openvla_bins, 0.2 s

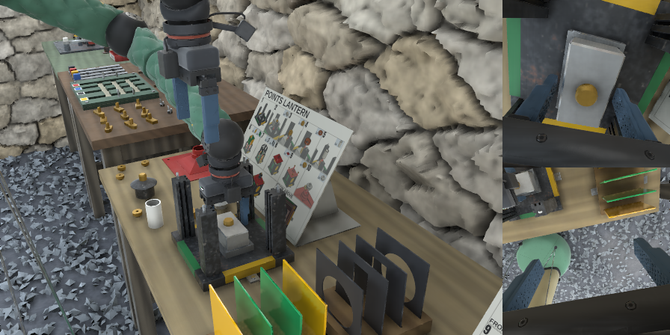R -85 -70 734, 3 90 43, 46 37 -81, 110. L -52 128 1087, 4 90 43, 90 -22 38, 68. Camera 660, -4 -90 -43

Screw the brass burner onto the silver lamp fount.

128 128 128 128 128 128 255 123 95 118 128 123 125 158
